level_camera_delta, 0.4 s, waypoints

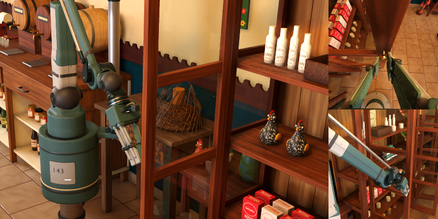R -68 827 1696, 38 82 -44, -74 -1 -67, 25. Camera 1935, 1 35 94, 100 -3 0

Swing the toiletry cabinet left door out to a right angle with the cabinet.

R490500512501503500477
